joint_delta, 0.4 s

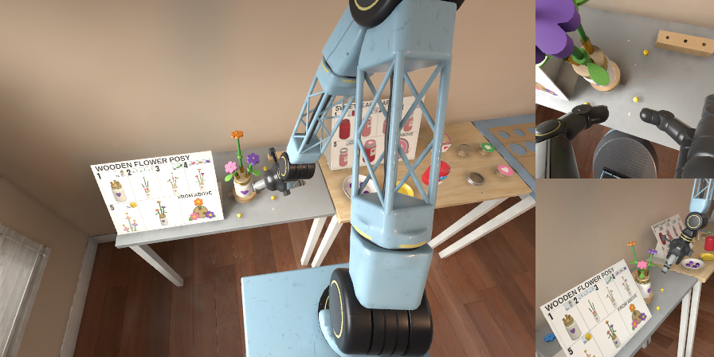R joints 10 37 19 142 2 -22 78, 558 109 155, 40 20 -89, 26 -96 -11, 47, tips 0 -36 158, 30 125 157, 0 34 161, -30 125 156. Torso joints 659. Base. Camera 12 194 980, 57 -8 -82, -13 -99 0

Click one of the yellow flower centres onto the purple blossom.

R423618415426522477435501t500499500i500500500m500500500r500500500 B500500500
